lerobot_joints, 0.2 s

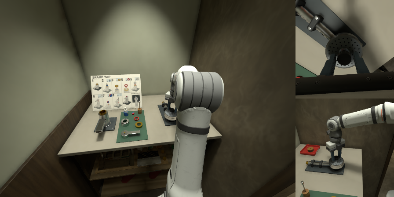R joints 29 15 95 1 71 -154, 495 -240 950, -1 2 -100, -82 -57 0, 41. Torso joints 312. Base. Camera 9 119 1369, 82 -29 -49, -34 -94 0
{"j1.pos": 29.1, "j2.pos": 14.6, "j3.pos": 94.7, "j4.pos": 0.6, "j5.pos": 71.5, "j6.pos": -153.8, "grip.pos": 38, "t1.pos": 312.2, "forward.pos": 0.0, "left.pos": 0.0, "turn_left.pos": 0.0}

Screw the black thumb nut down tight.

{"j1.pos": 29.1, "j2.pos": 14.7, "j3.pos": 94.6, "j4.pos": 0.5, "j5.pos": 71.6, "j6.pos": -161.6, "grip.pos": 1, "t1.pos": 312.2, "forward.pos": 0.1, "left.pos": 0.0, "turn_left.pos": 0.0}
